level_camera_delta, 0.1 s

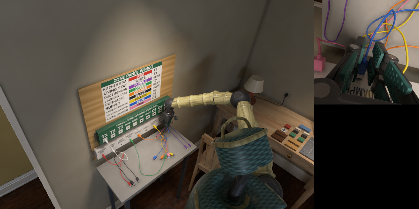R 128 1193 1227, -7 99 8, -77 0 -64, 15. Camera 1332, 3 63 78, 100 -5 0

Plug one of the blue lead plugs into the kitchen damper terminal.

R496499505500500500485
